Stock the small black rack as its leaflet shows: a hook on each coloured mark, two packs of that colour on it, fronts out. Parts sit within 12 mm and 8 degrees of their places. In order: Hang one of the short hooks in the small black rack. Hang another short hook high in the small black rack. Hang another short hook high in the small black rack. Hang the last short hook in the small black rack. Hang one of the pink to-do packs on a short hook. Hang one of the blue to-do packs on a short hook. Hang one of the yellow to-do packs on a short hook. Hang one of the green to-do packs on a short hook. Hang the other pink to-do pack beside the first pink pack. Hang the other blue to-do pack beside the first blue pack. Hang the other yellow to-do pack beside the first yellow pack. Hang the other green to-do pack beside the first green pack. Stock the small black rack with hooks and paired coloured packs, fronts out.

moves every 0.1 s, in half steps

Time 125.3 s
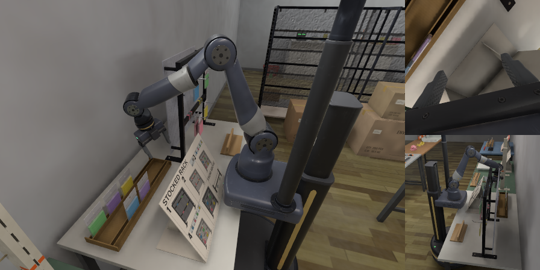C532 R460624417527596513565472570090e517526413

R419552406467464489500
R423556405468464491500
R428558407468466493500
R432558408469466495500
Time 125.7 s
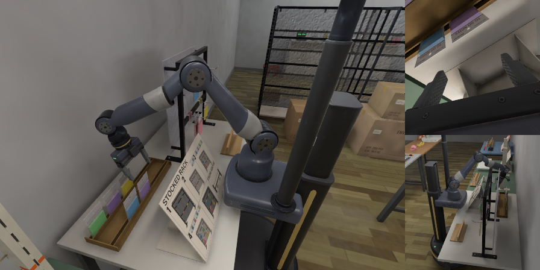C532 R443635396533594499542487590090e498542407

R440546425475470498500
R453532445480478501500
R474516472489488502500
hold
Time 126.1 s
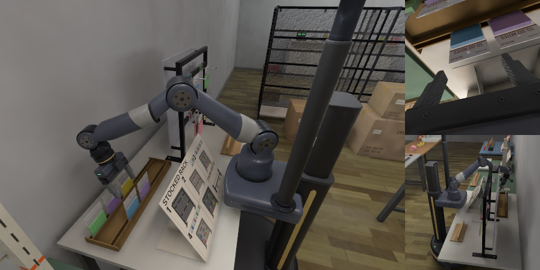C532 R433642384535593491526499597090e489554402

hold
hold
hold
hold
R503498503
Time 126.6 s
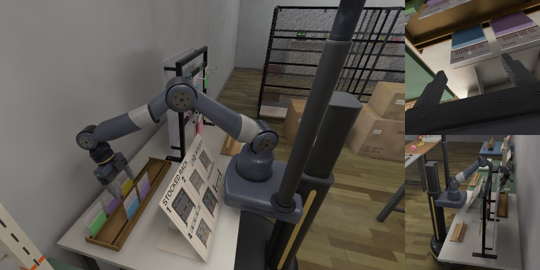C532 R433643384535593491526500597090e489555402

hold
R503496503
hold
R501498502
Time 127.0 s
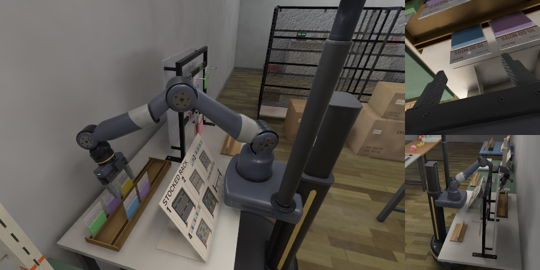C532 R433642384535593491526500597090e489554402

R503504500
R512526495
R519548489
R518556490
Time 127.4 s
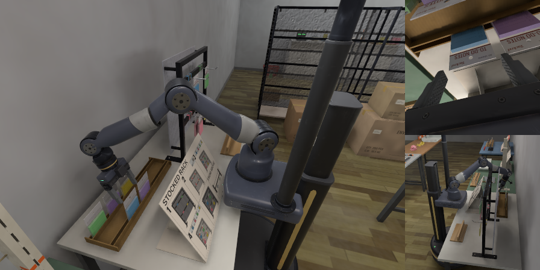C532 R435650382535593491526500597090e489556401

R513550497
R510532499
R506514500
hold
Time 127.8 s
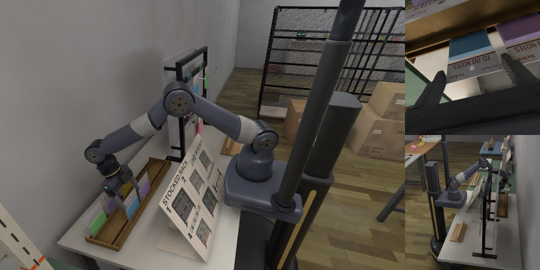C532 R437656382535593491526500597090e487558401

hold
hold
R503498500498502501496
hold
R503498503500500500500
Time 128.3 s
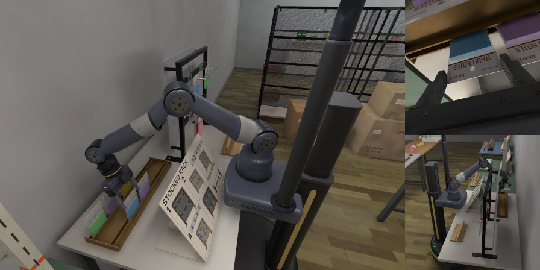C532 R437656382534593490527500596086e487558401

R501498502500500500496
R503498500500500500500
R503496500500500500496
hold
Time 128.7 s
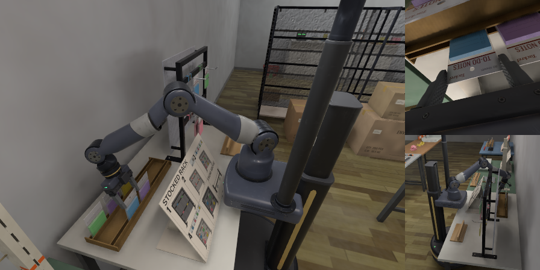C532 R437656382535593490526500596081e487558401

R501498502
R501498502500500500496
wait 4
R504498502
hold
hold
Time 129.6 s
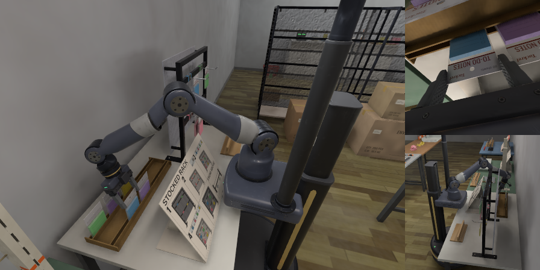C532 R437656382535593491526500596081e487558401

hold
R503470500
R503444500498502501500
R504428499494512500500
R510424499490528498500
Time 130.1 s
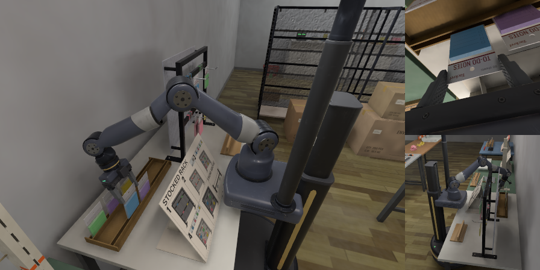C532 R437647382534593488530502595081e490553402

R522418510489546496500
R536408524491558492500
R548408543495564491500
R557412557499564490500
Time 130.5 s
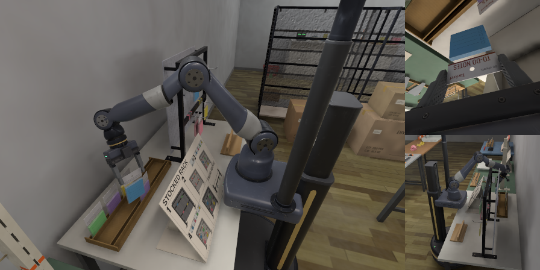C532 R442630385530591471561505579081e502538411

R563416567502564490500
R567418575503564492500
R568420579505564493500
R568424582505562496500
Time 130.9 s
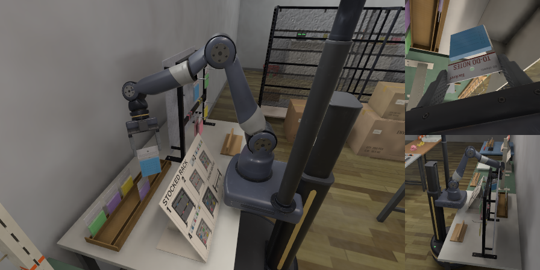C532 R455613400518590460591500541081e523522419

R567426584504562499500
R566430586504562499500
R565432591503564500500
R567436596503564500500
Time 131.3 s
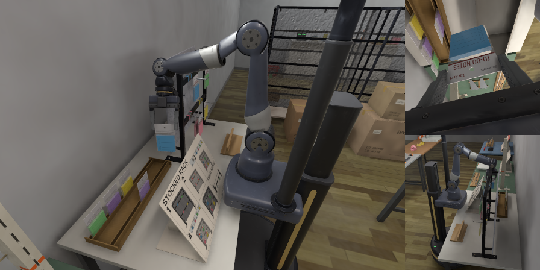C532 R469597418499591458600499494081e549514421

R569444596501564502500
R572452599500566500500
R578460599497566497500
R579470598496564495500
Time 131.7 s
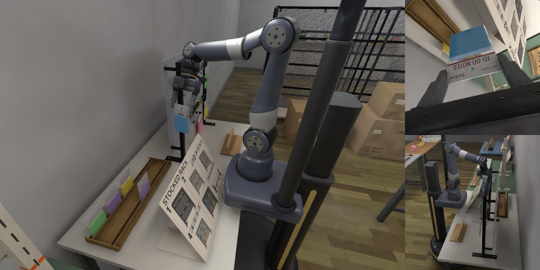C532 R487585441476590464582498442081e566512415

R583480600495564494500
R588488596493564492500
R588494593492564491500
R587498592494564490500
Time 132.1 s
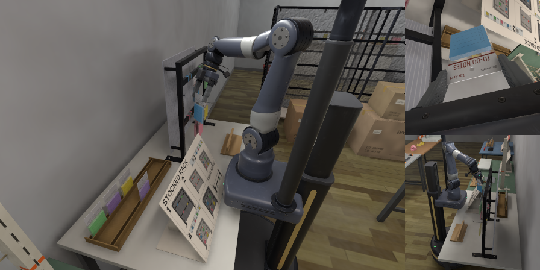C532 R505582462464590473545491411081e570512408

R582500596495564491500
R573498598499564493500
R559486605506564498500
R539470609514560501500
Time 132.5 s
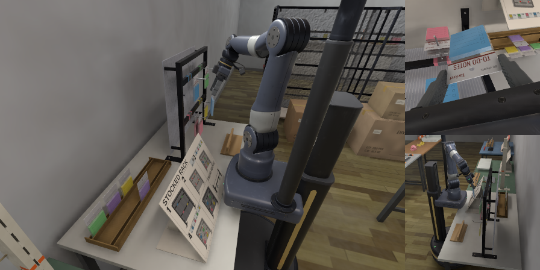C532 R520580482459591491498489401081e567512408

R516462592518546503500
R496462566517528504500
R493474538511514504500
hold
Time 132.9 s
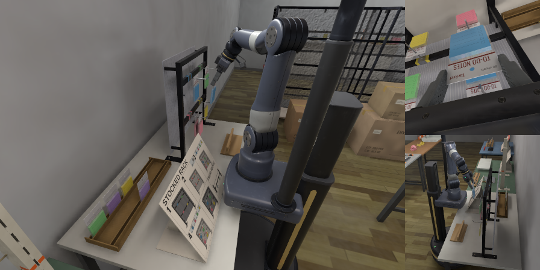C532 R521573497456589511474499403081e567512409

R500500503
R501500502502500499500
hold
R500500500500500500500
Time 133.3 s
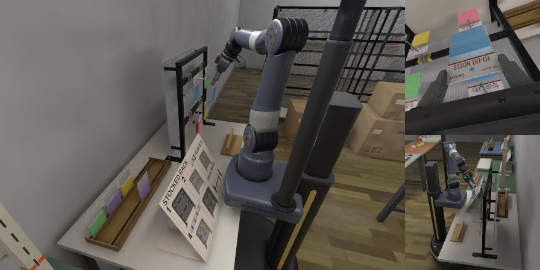C532 R521573497457589512474500404081e567512409

R497498500499500498500
R494490500495500485500
R492482499491498471500
R490478501491498465500
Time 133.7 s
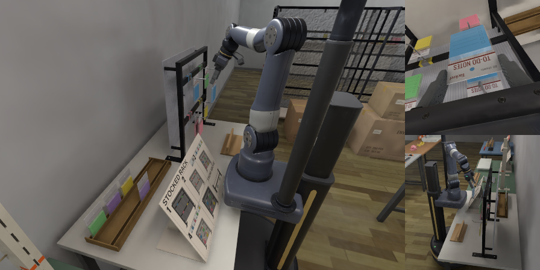C532 R520571497467594508474499403081e566512412

R490476501491500465500
R489476499490500467500
R487478500490500467500
R481490503493500477500
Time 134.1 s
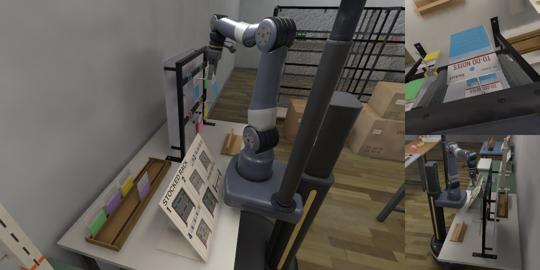C532 R518567497489599503474500403081e562512422

R478504505
R481512506
R484514503501500504500
R483516504501500507500
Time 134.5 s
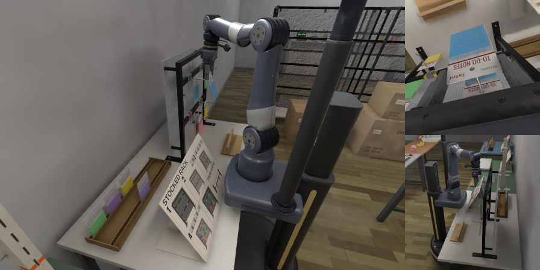C532 R515567498496600501473500404081e559513425

R478520505502500509500
R483516504503500510500
R484510503505500515500
R481506506507500523500
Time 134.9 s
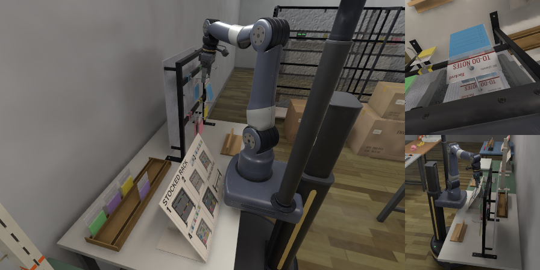C532 R510571499488599503474500404081e560513425

R477502507508500530500
R470500508509500532500
R467502510508500528500
R477500507506500516500
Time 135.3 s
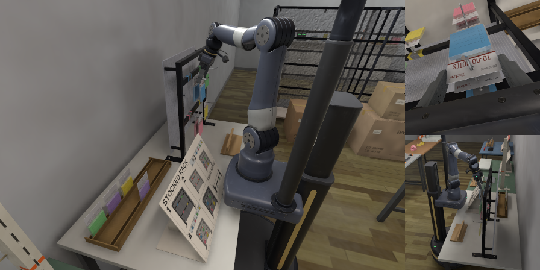C532 R504572501467594508474499403081e562512421

hold
hold
hold
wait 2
R499502498
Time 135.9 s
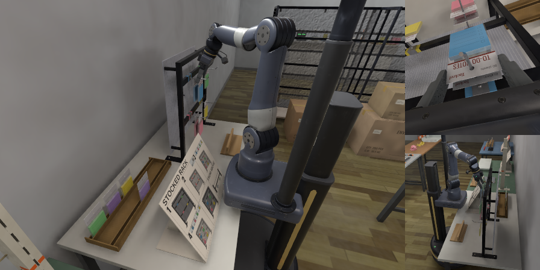C532 R503572501465593509474500403081e562512421

hold
R499502498
hold
hold
R502500499500500500518
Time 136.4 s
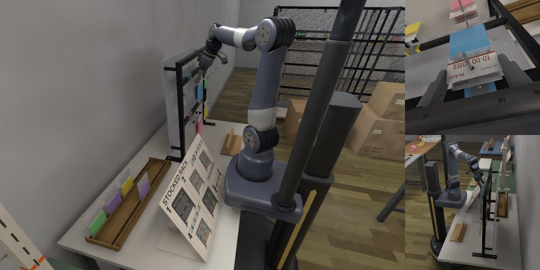C532 R503572501465593510474500403081e562512421

hold
R500500500
hold
hold
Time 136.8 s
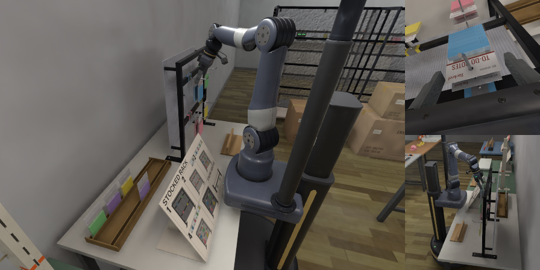C532 R503572501465593510474500403099e562512421

hold
hold
hold
R519478494
